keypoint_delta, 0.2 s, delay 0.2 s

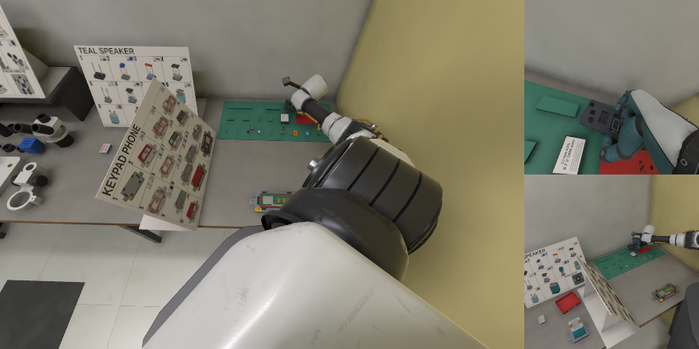R 156 660 725, -20 98 5, 27 0 96, 31, tips 16 15 108, 16 79 108, 7 44 68, -10 41 61, -21 40 55. Base. Head -50 60. Camera 684, 0 87 50, 100 0 0

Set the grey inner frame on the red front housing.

R417500453505499497489499491t500502500i500498499m500500500r500500500l500500500 B500500500 E500500
